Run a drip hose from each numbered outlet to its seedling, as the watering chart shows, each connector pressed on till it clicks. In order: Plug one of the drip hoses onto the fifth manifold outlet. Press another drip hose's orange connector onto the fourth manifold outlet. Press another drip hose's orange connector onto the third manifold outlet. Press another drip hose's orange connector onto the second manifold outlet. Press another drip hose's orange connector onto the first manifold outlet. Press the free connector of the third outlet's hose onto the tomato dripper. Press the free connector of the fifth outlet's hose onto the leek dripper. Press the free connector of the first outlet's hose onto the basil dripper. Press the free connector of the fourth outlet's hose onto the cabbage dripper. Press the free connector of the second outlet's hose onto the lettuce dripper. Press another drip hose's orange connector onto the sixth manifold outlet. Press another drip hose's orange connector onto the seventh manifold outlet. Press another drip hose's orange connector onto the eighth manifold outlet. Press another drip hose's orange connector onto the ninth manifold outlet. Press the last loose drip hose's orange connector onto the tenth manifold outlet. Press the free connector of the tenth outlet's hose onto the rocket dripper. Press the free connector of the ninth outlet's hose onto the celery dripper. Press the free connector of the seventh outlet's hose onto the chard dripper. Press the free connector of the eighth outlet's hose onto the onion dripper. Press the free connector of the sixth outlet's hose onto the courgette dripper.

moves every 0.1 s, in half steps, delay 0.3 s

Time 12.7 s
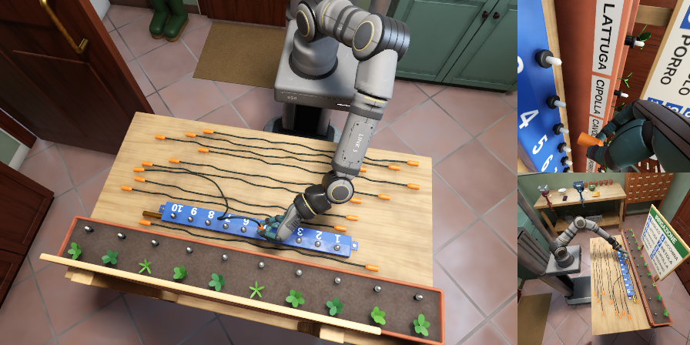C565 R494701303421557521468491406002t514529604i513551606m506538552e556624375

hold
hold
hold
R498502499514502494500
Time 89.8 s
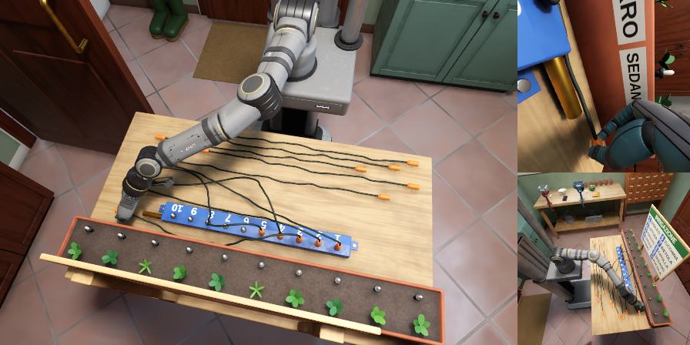C565 R395716321445582517471500404001t512531604i513551605m505537555e495655368

R544386484494500486500e532438499
R565392479493500478500t501510497i502490497e538440499
R583400473491500473500t501513496i502488496
R593408471492500471500t502515495i503486495
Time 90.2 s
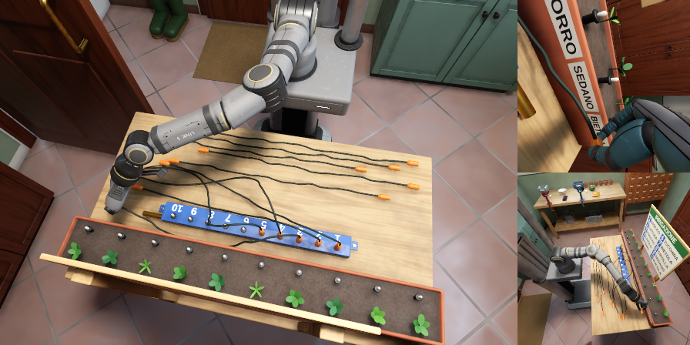C565 R397697320447583516471500404002t513530604i513551605m505538553e498646367

R602420467491500469500t502517494i503484494
R610434464491500469500t502518493i503482493
R617452461491500469500t502520492i502480491
R622468459491500469500t503520492
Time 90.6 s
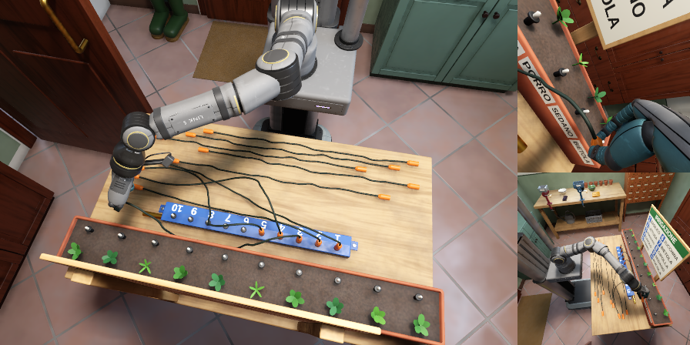C565 R411680315460591511471499404002t513530604i514551605m505538553e505636367

R625482458490500470500i500480491
R627490459490500470500t506518492i496480491
R627496459490500470500t509514494i495483492
R627498459490500470500t511508497i497489496e557488511
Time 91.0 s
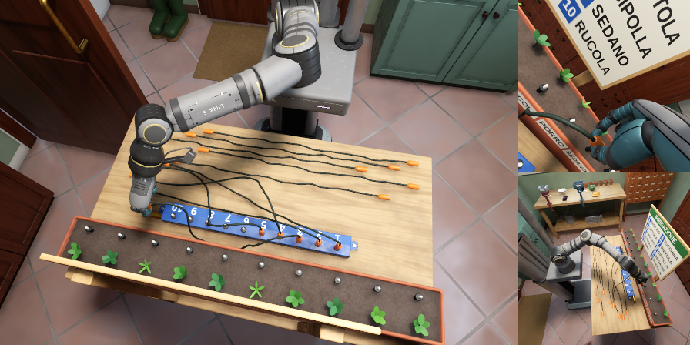C565 R432672308477597506471499404000t509533603i522549605m505538553e515628369

R627500459490500470500t510508497i500492497e556490513
R627500459490500470500t506510497e554492514
R627500459490500470500t501510497i501493498
R625498458490500470500t499509497
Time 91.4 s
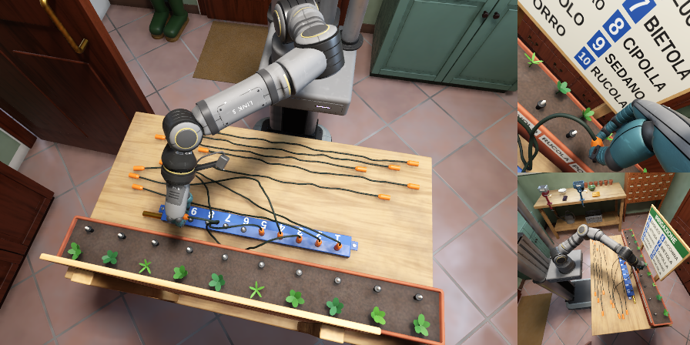C565 R455671301494600500470498404002t514529604i513551605m505538553e525624371

R625500458490500470500t498510497i501490497
R627500459490500470500
R627500459490500470500t500512496i502487496
R627500459490498470500t500514495i502486495e537498515
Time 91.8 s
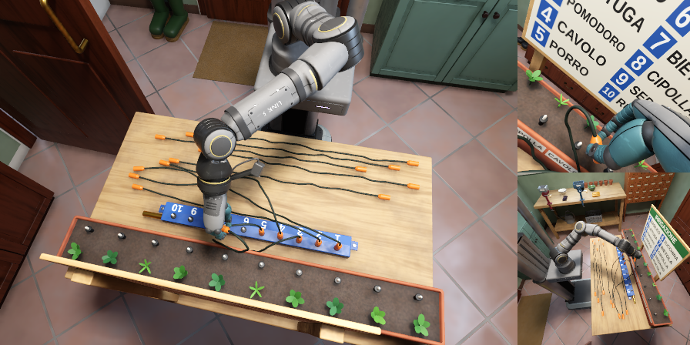C565 R477671294511599494470498405002t516530604i513552605m505538553e534623374

R625500458490500470500t501516494i503484494e536502514
R625500458490500470500t500518493i503482493e534504513
R627500459490500470500t501520491i504480491e529504513
R627500459490500472500e528506512
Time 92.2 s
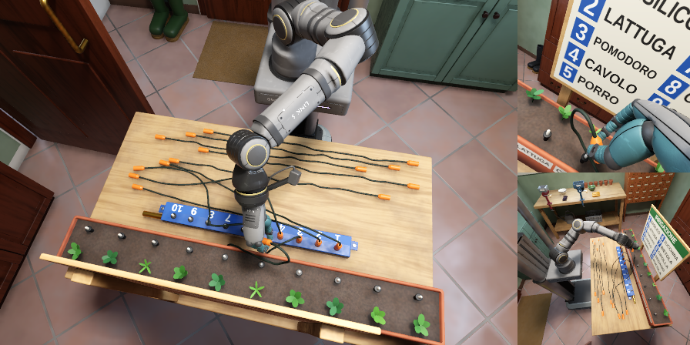C565 R500671286528595489470498405002t515530604i513551605m505538553e541621377

R626502461490500472500e525508508
R626502461490500470500t500519492e523512507
R627500459490498470500
R625500458490500470500
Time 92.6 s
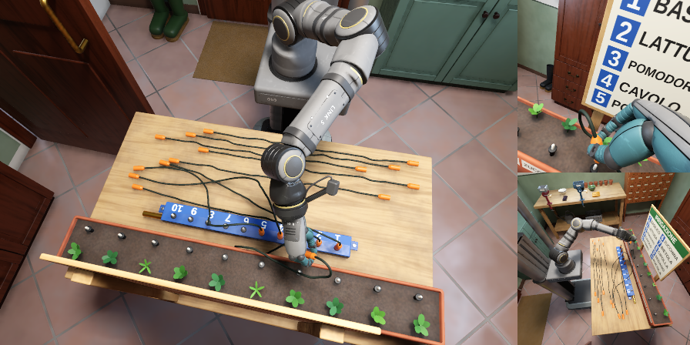C565 R522671279544588484469498405001t515531604i513551605m505538553e547622379

R625500458490500472500
R624502460490500472500
R621504461490500472500
R618508462490500472500e513538488
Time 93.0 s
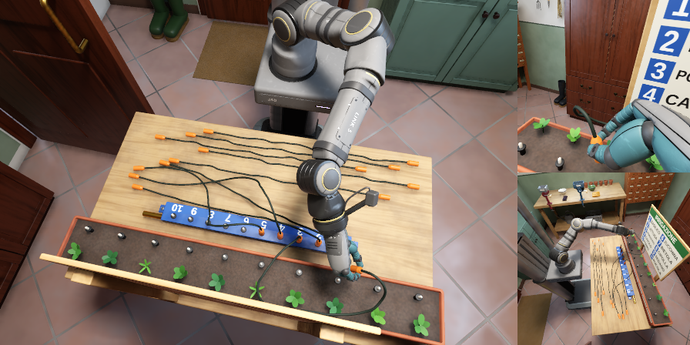C565 R545671272558579480469498405001t515531604i513551605m505538553e550624380

R609520463490500472500e510548485
R597534469490500475500
R570552477492500480500
R543562486496500487500
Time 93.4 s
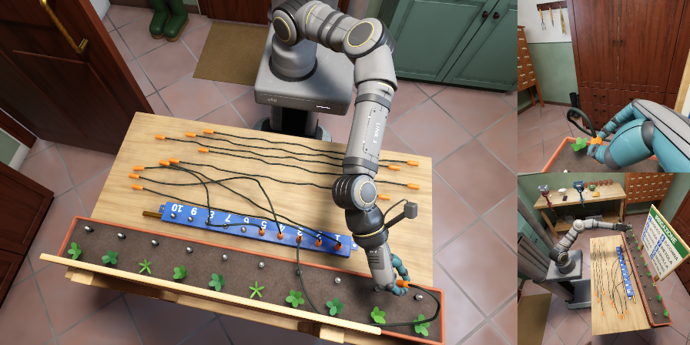C565 R567672265570567476469498405001t514531604i513551605m505538553e552629378

R517550493t499519492
Rt499516494i503482493
Rt498510497i502489496
Rt500508497i502491497
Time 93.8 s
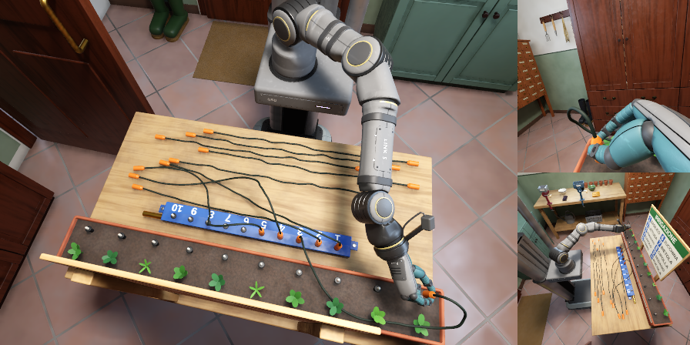C565 R579681261577558473469498405001t514531604i513551605m505538553e553638375

hold
Ri501491497
hold
R497500501500500496500
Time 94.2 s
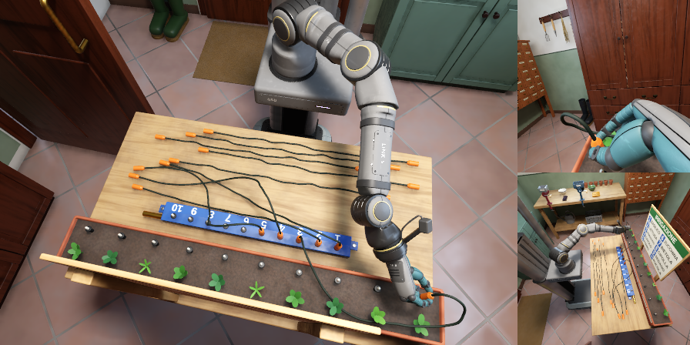C565 R579683261577558473469498405002t511530604i513551605m505538553e552640375

R499508502506500488500
R501518503512500477500
R501528503513500480500
R499532502
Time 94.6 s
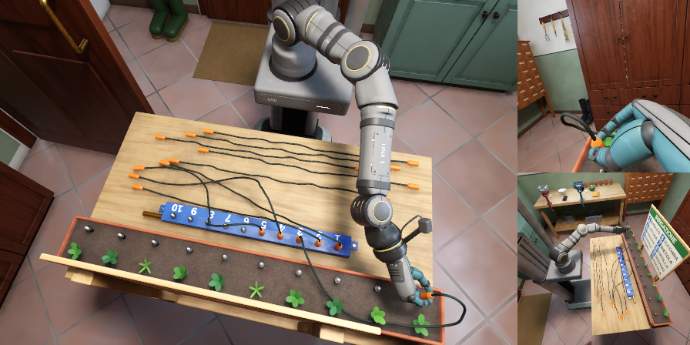C565 R579683261578557473469498405003t511529604i513551605m505538553e552640375

R499530502
R497524501
Rt503510497
hold
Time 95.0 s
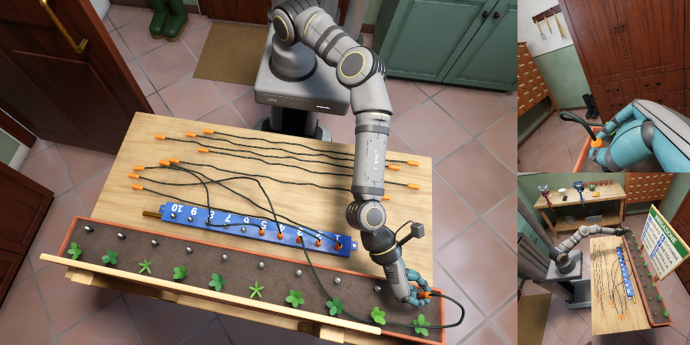C565 R580687261583550477469507405003t511529604i513551605m505538553e550642373

Rt503511497
Rt503513496i502489496
Rt503515495i502486495
R499502502t503520492i503482492
